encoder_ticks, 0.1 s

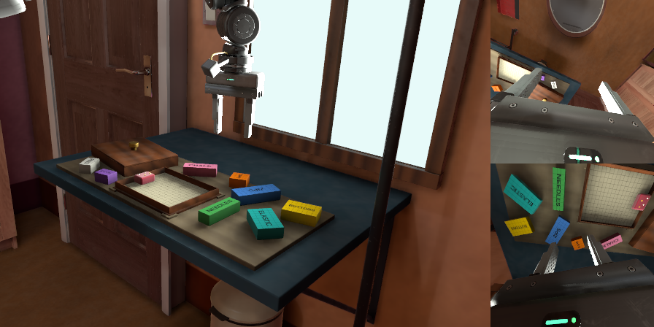R joints 114 39 -129 84 -68 21 127, 576 -398 167, -1 0 -100, -10 99 0, 56. L joints 129 7 -85 128 -71 36 -141, 315 34 338, 0 0 -100, 0 100 0, 110. Torso joints 686. Camera -203 -779 407, 86 38 -34, 42 -90 5
3342,2493,577,3004,1270,2284,3489,56,3513,2129,1085,3504,1239,2453,443,110,686

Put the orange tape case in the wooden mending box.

3271,2459,600,2917,1284,2271,3434,56,3513,2130,1086,3505,1239,2454,443,110,686
